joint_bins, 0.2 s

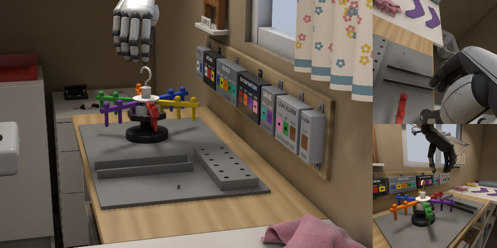R joints -6 12 87 -75 123 75, 548 -76 287, 0 0 -100, -37 -93 0, 52, tips 22 30 176, 30 103 178, 6 103 178, -18 104 173, -39 107 155. Torso joints 443. Base. Camera 243 -1760 583, 23 93 -28, 97 -24 0

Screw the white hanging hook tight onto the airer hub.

done
